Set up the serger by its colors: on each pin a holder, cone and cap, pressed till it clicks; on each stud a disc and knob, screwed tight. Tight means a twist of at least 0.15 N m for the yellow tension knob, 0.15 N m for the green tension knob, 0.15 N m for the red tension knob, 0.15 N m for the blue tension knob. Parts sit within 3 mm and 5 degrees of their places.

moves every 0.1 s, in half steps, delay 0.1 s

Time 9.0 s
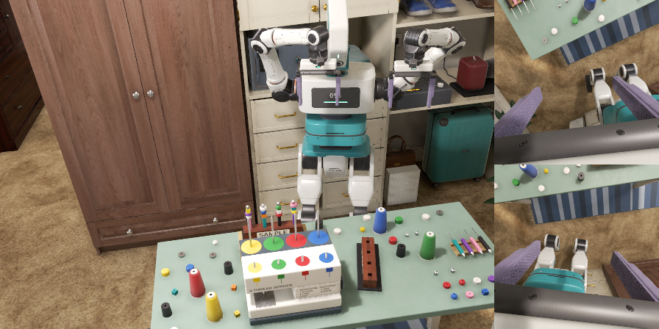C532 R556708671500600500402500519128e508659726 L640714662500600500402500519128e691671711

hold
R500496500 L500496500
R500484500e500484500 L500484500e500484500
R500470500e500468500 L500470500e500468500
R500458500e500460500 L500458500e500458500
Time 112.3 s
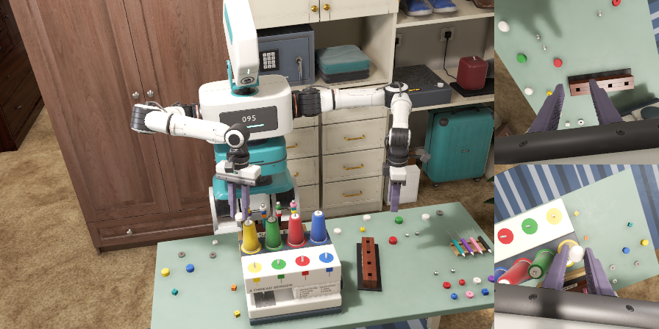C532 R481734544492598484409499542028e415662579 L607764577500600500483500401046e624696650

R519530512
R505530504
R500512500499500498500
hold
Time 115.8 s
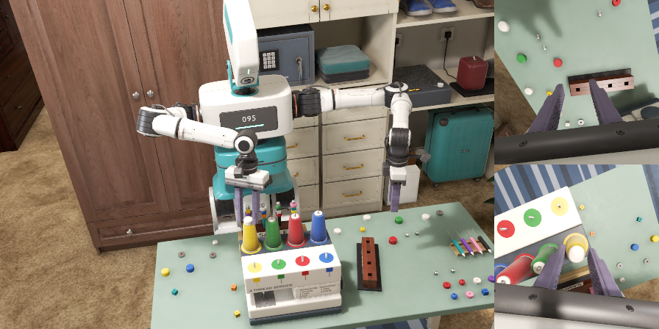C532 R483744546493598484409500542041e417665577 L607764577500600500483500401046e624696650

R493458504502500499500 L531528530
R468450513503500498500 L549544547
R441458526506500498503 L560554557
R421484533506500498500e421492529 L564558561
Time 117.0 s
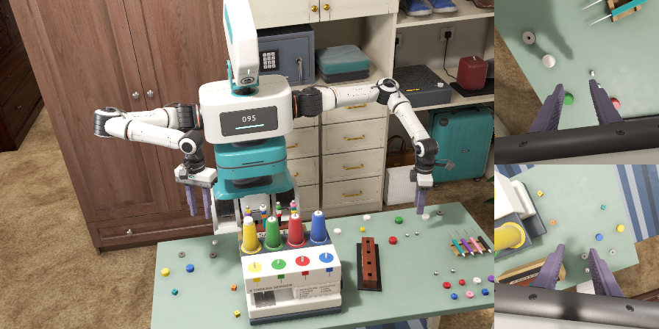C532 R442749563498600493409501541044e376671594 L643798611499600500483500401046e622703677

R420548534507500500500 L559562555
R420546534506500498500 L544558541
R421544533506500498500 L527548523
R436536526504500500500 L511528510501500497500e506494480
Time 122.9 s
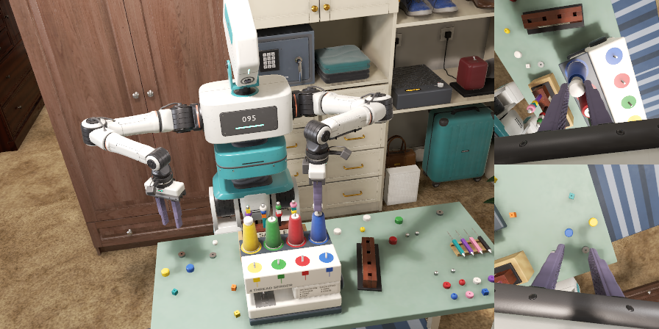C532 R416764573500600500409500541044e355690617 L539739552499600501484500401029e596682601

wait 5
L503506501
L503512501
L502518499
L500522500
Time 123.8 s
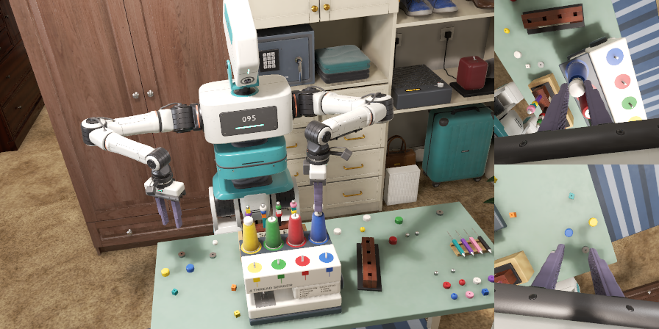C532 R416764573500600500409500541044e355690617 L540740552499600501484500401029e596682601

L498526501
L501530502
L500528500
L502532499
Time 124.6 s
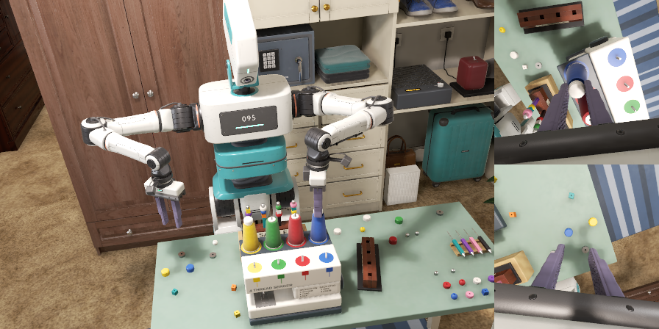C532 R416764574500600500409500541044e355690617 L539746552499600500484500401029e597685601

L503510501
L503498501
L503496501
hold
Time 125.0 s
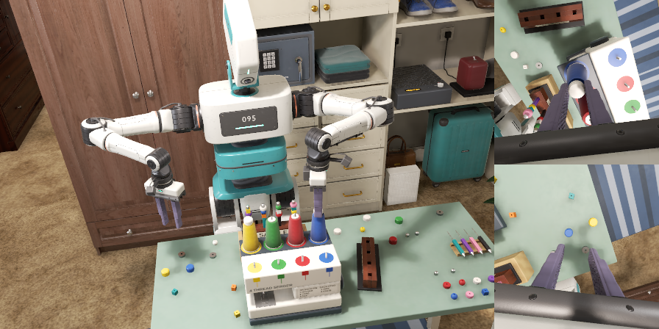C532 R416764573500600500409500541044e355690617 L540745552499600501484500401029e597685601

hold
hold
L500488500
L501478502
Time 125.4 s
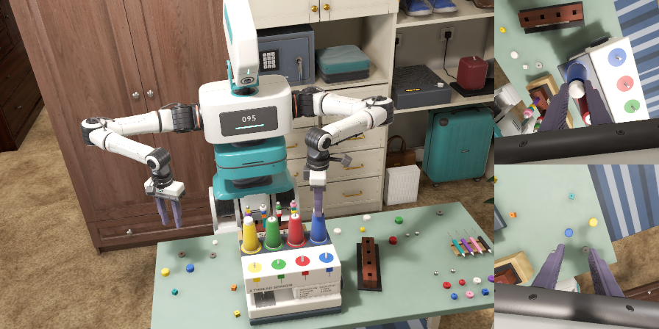C532 R416764573500600500409500541044e355690617 L540744552499600501484500401029e596684601

L501476502
L500480500
L499488498
hold
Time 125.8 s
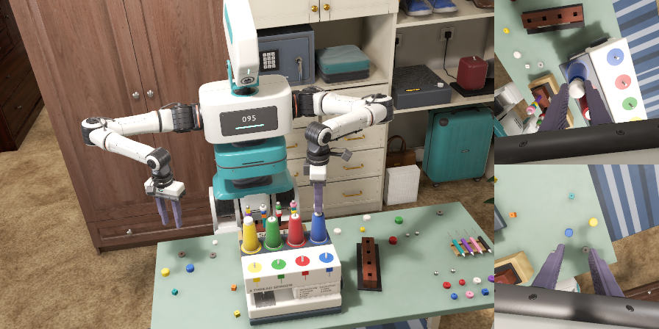C532 R416764573500600500409500541044e355690617 L540740552499600500484500401029e596683601

hold
L500506500
L497514499
L497520499
L500520500
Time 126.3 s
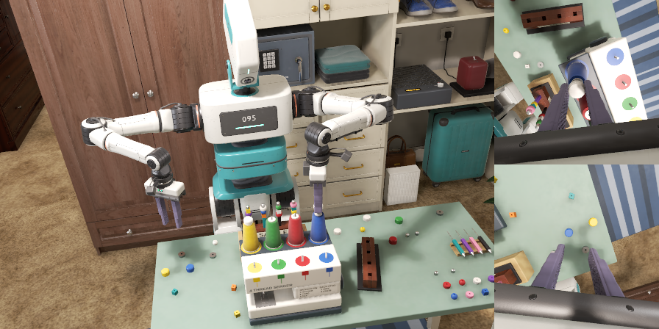C532 R416764573500600500409500541044e355690617 L539742552499600501484501401029e596683601

L502518499e500500500
L500514500
hold
L500502500
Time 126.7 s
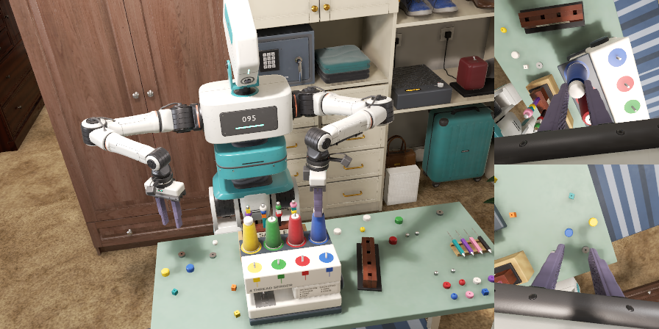C532 R416764573500600500409500541044e355690617 L539745552499600501484501401029e596684601

hold
hold
L500500500500500500512
hold
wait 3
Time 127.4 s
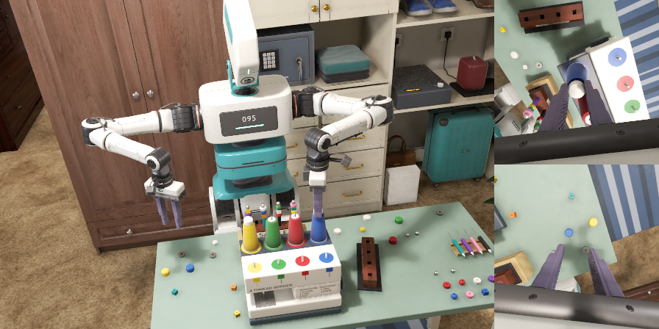C532 R416764573500600500409500541044e355690617 L539746552499600501484500401038e596684601

hold
L500490500
L500468500
L500464500499502498500
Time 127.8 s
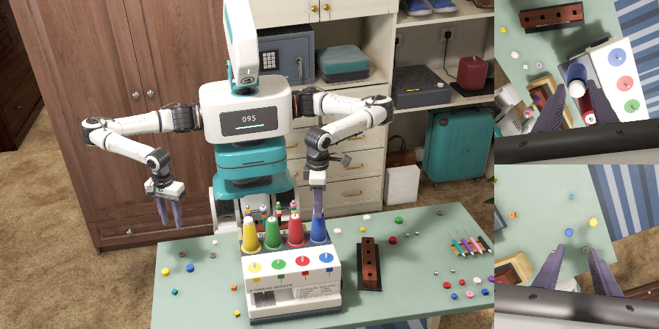C532 R416764573500600500409500541044e355690617 L539742552499600500484500401041e596683601

L500478500
hold
L500498500
L500500500500500500460
hold
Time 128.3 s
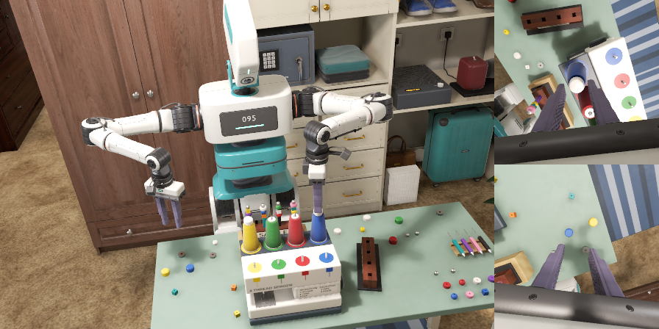C532 R416764573500600500409500541044e355690617 L539740552500600500483500401041e595682601

hold
hold
hold
hold
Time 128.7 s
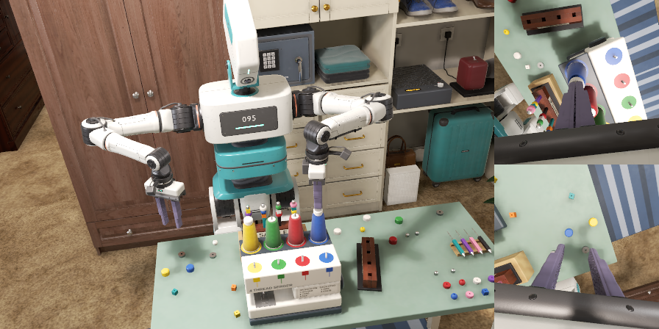C532 R416764573500600500409500541044e355690617 L539740552500600500483500401000e595682601

L500502500
L500510500
L500518500
L500520500
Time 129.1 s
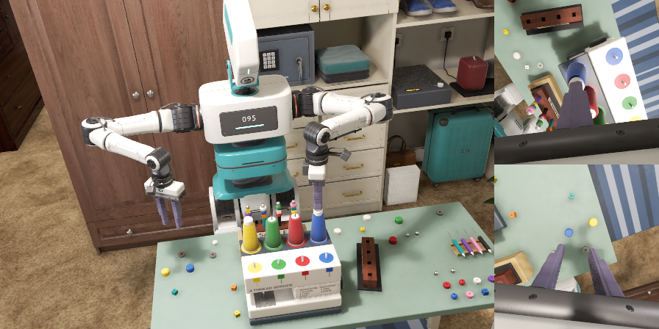C532 R416764573500600500409500541044e355690617 L539741552500600500483500401000e596682601

L500522500
L500530500
L500536500
L501538502
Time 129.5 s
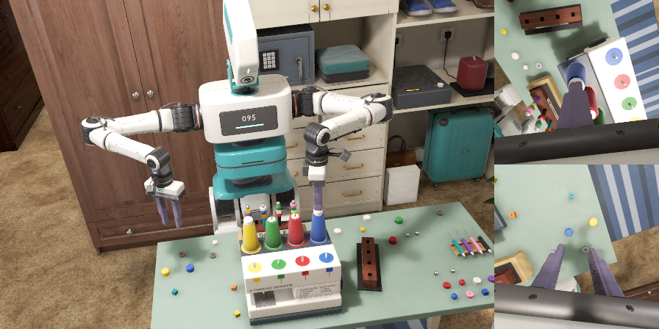C532 R416764574500600500409500541044e355690617 L539742552500600499484499401000e596683601

L500532500
L500510500
L498490501503500501540
L498484501500500500540
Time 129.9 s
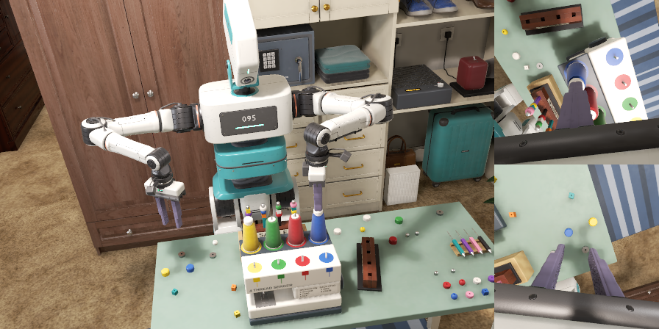C532 R416764573500600500409500541044e355690617 L539742552500600500483500401000e596683601

L498488501500500500540
L500496500500500500540
L502500499500500500521
hold
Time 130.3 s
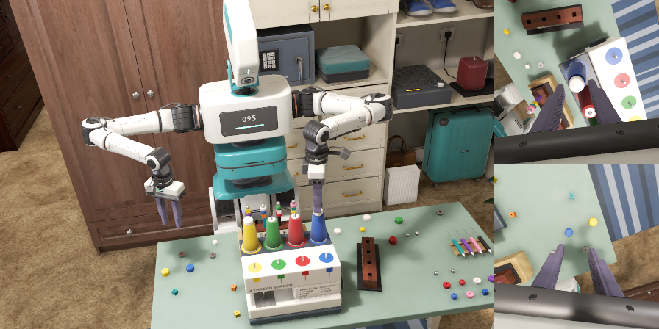C532 R416764573500600500409500541044e355690617 L539740552500600500484500401046e595682601

L500502500
L500518500
L500534500
L500528500
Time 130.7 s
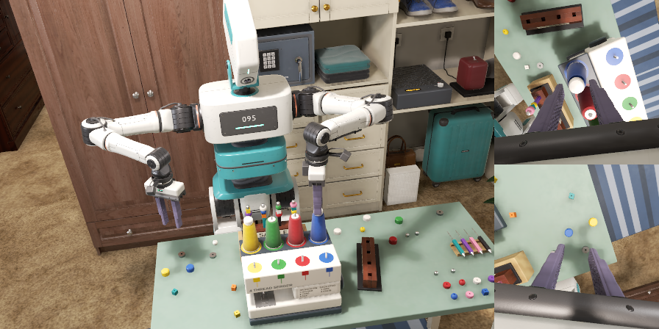C532 R416764573500600500409500541044e355690617 L539742552500600500484500401046e596683601

hold
hold
L500500500500500500474
L500500500
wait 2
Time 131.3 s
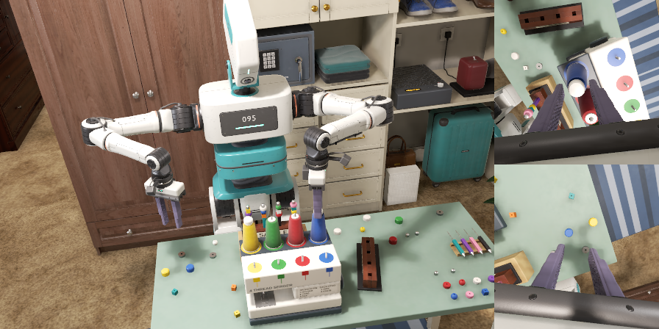C532 R416764573500600500409500541044e355690617 L539745552500600500484500401046e596684601

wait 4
L500498500
L500496500
hold
hold
L500496500500500500512
hold
hold
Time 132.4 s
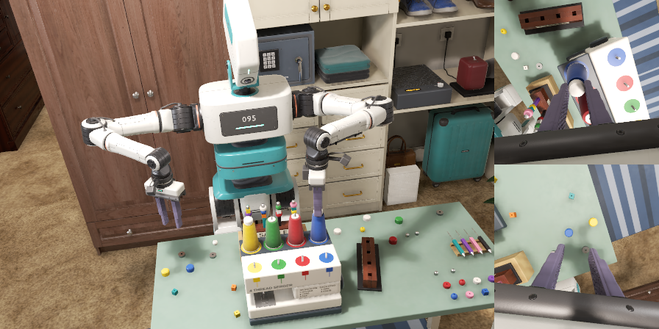C532 R416764573500600500409500541044e355690617 L539745552500600500484500401029e596684601

hold
hold
hold
L500488500
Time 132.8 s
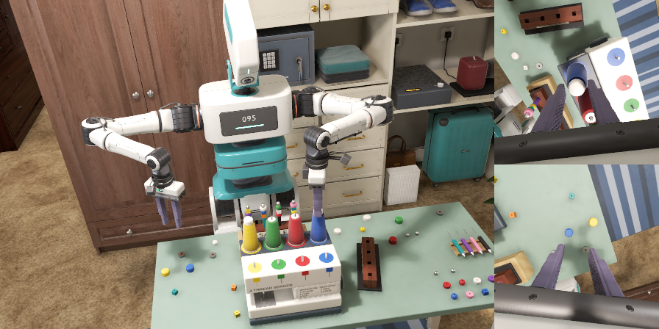C532 R416764573500600500409500541044e355690617 L539744552500600500484500401041e596684601

L501464502
L503438508
L506420517e502460515
L516438537
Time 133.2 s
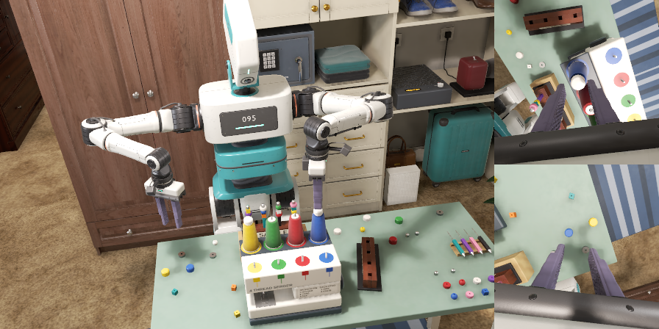C532 R416764573500600500409500541044e355690617 L540734553500600500483500401041e596681601

L528490560
L535540570500500500505
L533568567
L527580561
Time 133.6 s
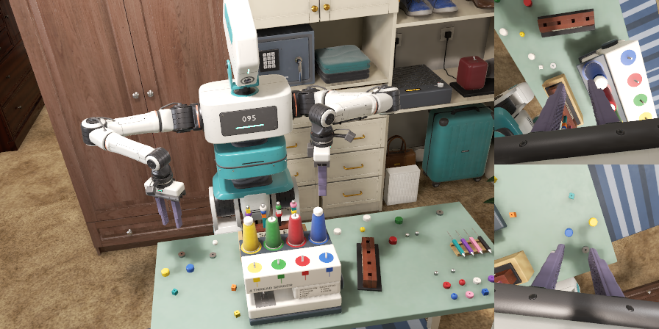C532 R416764573500600500409500541044e355690617 L546737568500600499484499401041e606682612

L524584556
L524584553
L525584555
L525584555e530530547
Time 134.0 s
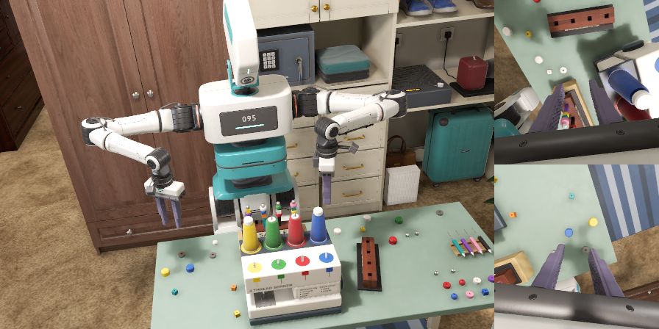C532 R416764573500600500409500541044e355690617 L551753578500600499484499401046e612688619

L524582553
L524582553
R500500500 L525584555
L525584555
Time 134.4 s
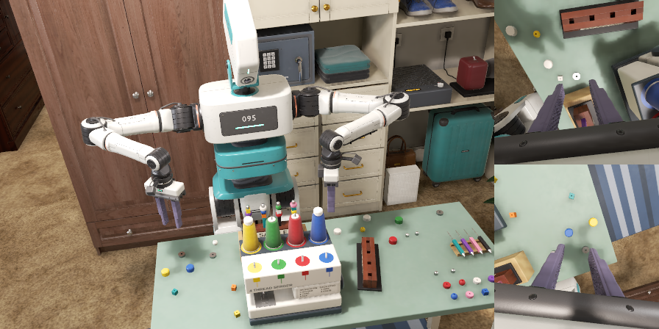C532 R416764573500600500409500541044e355690617 L556771590500600500484500401046e618696630

L524584553
L522586550
L523588547
L522588545
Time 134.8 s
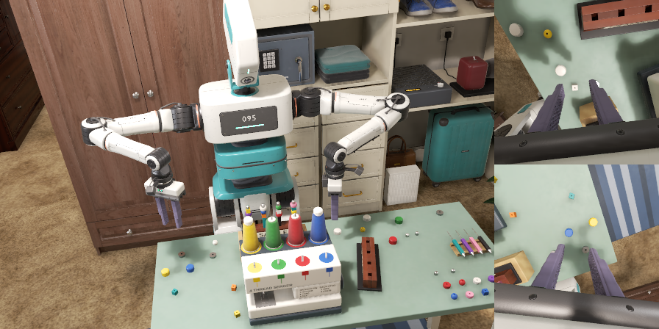C532 R416764573500600500409500541044e355690617 L562793603500600500484500401046e622704642

L521590544
L516584533
L509568518e495516489
L503544508e494506480
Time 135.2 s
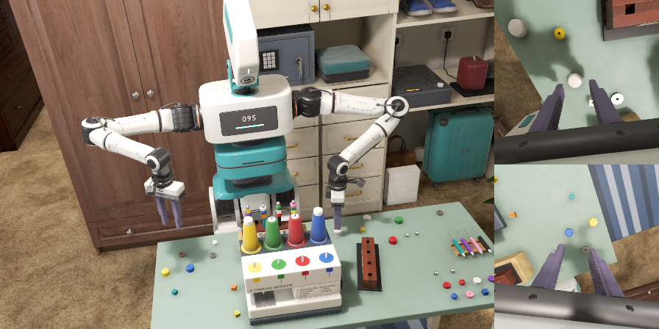C532 R416764573500600500409500541044e355690617 L565811610500600500484500401046e622708644

L501518502e496504490
hold
L500500500
hold
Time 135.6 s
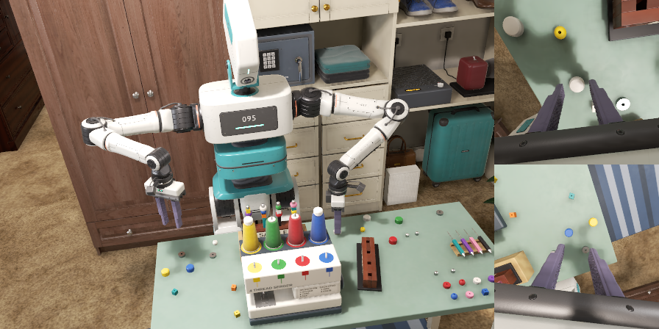C532 R416764573500600500409500541044e355690617 L565813610500600500484500401046e622709643

hold
L500510500
L499520498
L499524498
L500520500
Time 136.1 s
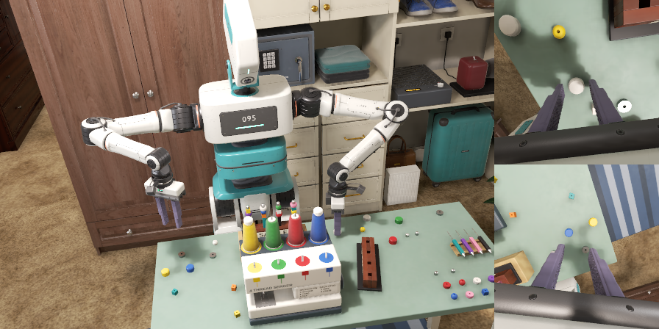C532 R416764573500600500409500541044e355690617 L565817610500600500484500401046e621710641

L501512502
hold
hold
L499500498500502500474
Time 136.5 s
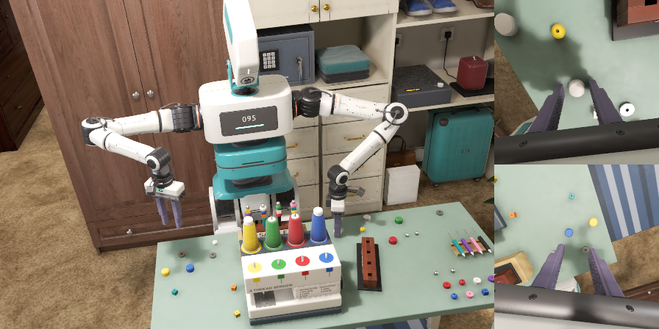C532 R416764573500600500409500541044e355690617 L565818610500600500484500401046e621711641

hold
hold
hold
hold
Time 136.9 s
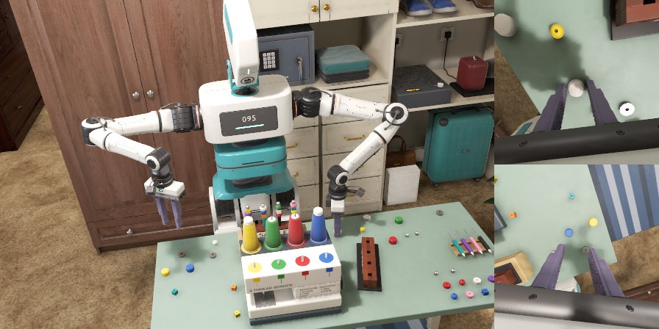C532 R416764573500600500409500541044e355690617 L565818610500600500483500401029e621711640

hold
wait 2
L500474500
L497448495
L487426482
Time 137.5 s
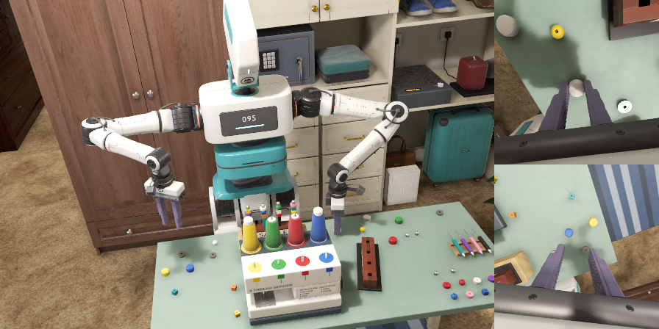C532 R416764573500600500409500541044e355690617 L565814610500600500483500401028e621710641

L475414468
L469410458
L466412453
L462416451e485470443
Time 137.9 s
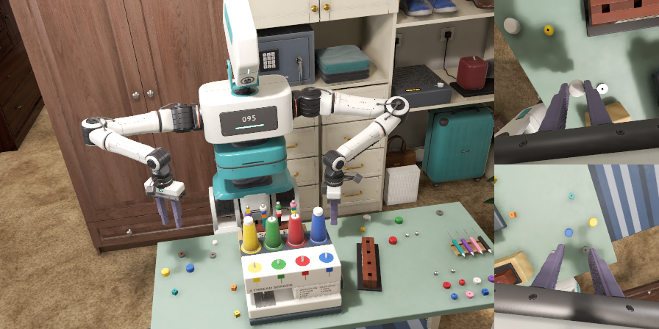C532 R416764573500600500409500541044e355690617 L560796603500600500483500401028e622706640

L460418447e478468436
L459418446500498500500
L458420444
L458420444
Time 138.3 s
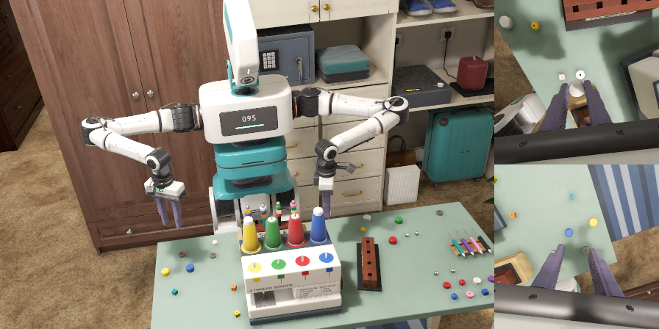C532 R416764573500600500409500541044e355690617 L551778591500600500484500401028e617699627

L459420446
L459420446
L459420446e459456450
L459420446
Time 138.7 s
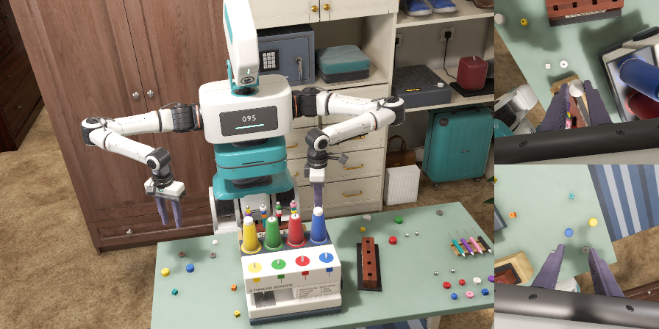C532 R416764573500600500409500541044e355690617 L542760579500600500484500401028e610692614

L458420444
L459422446
L458422444
L457424442
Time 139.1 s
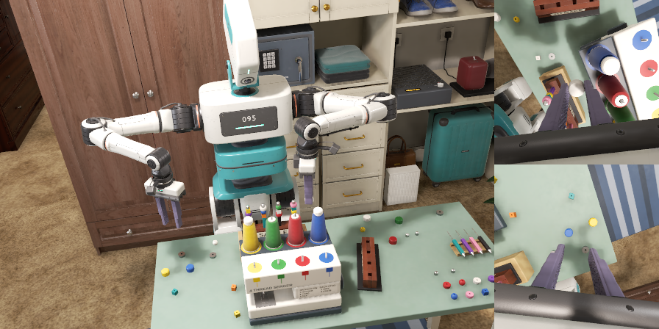C532 R416764573500600500409500541044e355690617 L533742567500600500484500401028e600683604

L454434439
L453466437
L457502440
L474534462
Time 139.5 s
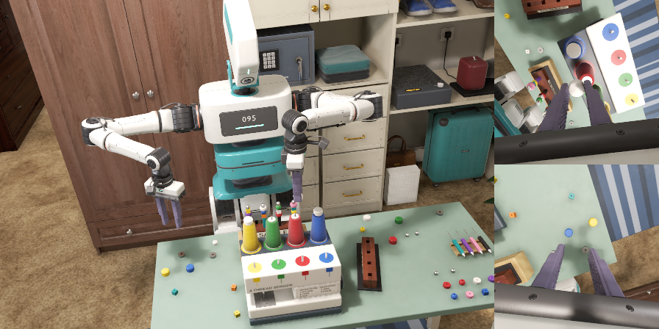C532 R416764573500600500409500541044e355690617 L523731554500600500484501401028e586677595

L491550486
L499536498
hold
hold
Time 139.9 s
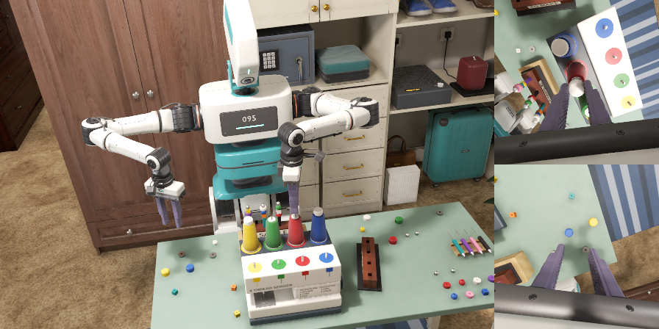C532 R416764573500600500409500541044e355690617 L521739550500600500484500401028e582681592

hold
L503508501
L503514501e503500501
L500520500e503502501
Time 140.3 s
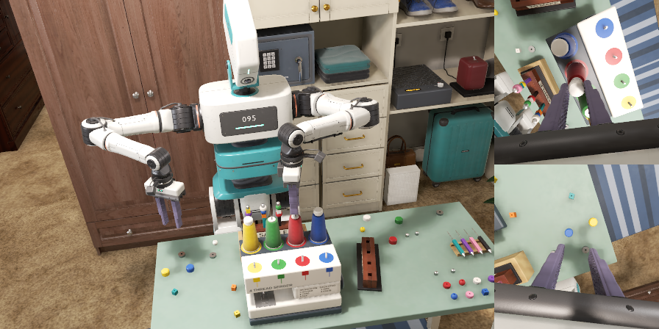C532 R416764573500600500409500541044e355690617 L521740550500600500484500401028e582681592

L500522500
L500528500
L500530500
L500526500
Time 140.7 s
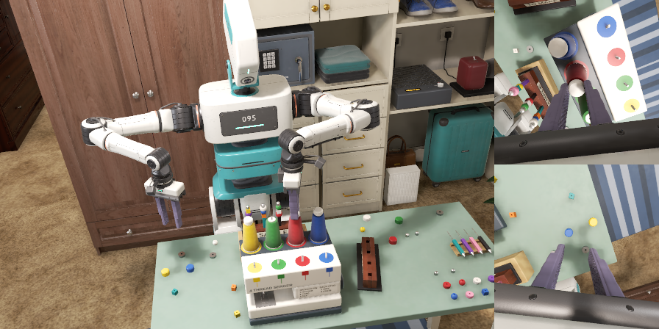C532 R416764574500600500409500541044e355690617 L521745550500600499484499401028e583682592

L501530502
L501530502
hold
L503526501503500501500
hold
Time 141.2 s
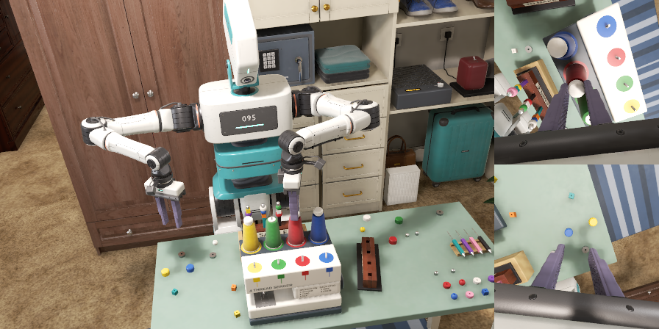C532 R416764574500600500409500541044e355690617 L521746550500600499484499401028e583683592

hold
L503512501
L503500501
L503498501
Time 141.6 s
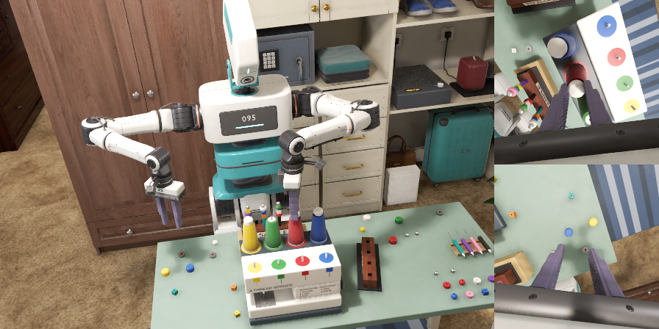C532 R416764574500600500409500541044e355690617 L521746550500600499484499401028e583683592

L503496501
hold
hold
L503496501502500499513
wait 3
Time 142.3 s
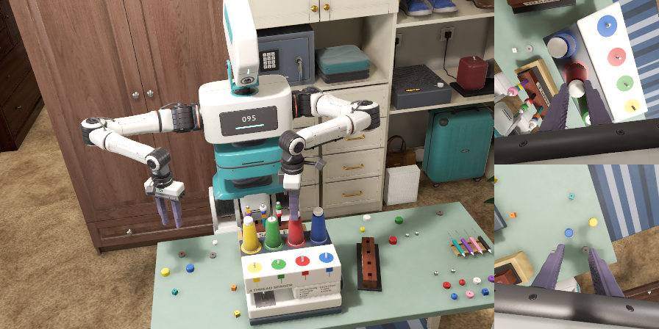C532 R416764573500600500409500541044e355690617 L521746550500600500484500401028e583683592

hold
hold
L500486500
L501462502
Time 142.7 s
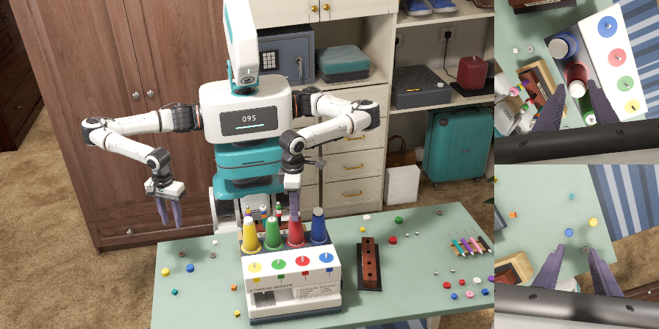C532 R416764573500600500409500541044e355690617 L521745550500600500484500401041e583683592

L514442515
L534434535
L556454555500500500505
L569490568
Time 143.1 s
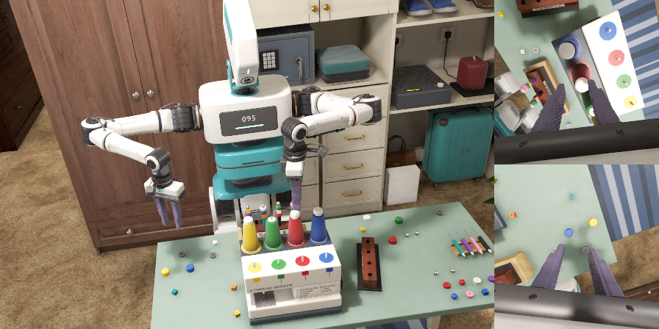C532 R416764573500600500409500541044e355690617 L524734554500600500484500401041e586678595

L574520572
L572538573e578522567
L571548571e571526571
L570552569e566532574
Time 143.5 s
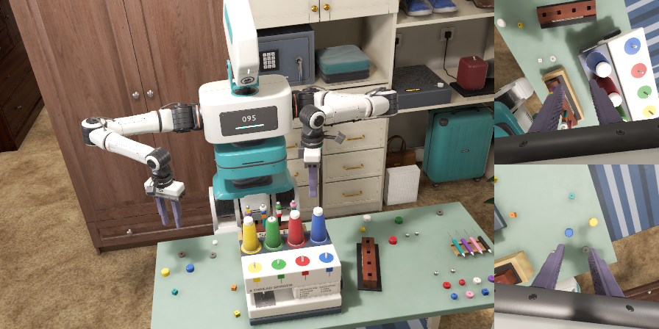C532 R416764573500600500409500541044e355690617 L541737571500600499484499401046e607682613

L569554568
L568554566
L567554569
L569552568
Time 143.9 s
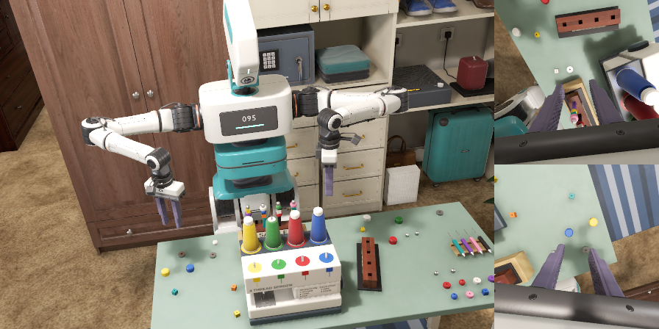C532 R416764573500600500409500541044e355690617 L556749586500600500484500401046e619691632

L569552568
L569552568
L569554568
L568554566
